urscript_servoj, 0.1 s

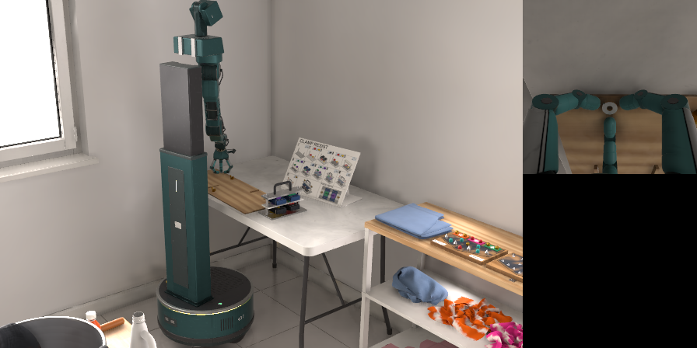R joints -36 13 56 12 -30 162, 407 253 6, 0 0 -100, -70 -71 0, 32, tips 0 -24 136, 21 12 136, -20 12 136. Torso joints 793. Base. Camera -2329 -2419 1288, 72 62 -32, 65 -76 0
servoj([-0.6328, 0.2280, 0.9774, 0.2044, -0.5220, 2.8352])
rq_move(200)
set_thumb([0.000, -0.024, 0.136])
set_index([0.021, 0.012, 0.136])
set_middle([-0.020, 0.012, 0.136])
set_torso([0.793])
set_base([0.000, 0.000, 0.0000])

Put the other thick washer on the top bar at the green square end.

servoj([-0.6328, 0.2288, 0.9765, 0.2043, -0.5221, 2.8350])
rq_move(214)
set_thumb([0.000, -0.019, 0.136])
set_index([0.017, 0.010, 0.136])
set_middle([-0.016, 0.010, 0.136])
set_base([0.000, 0.000, 0.0004])
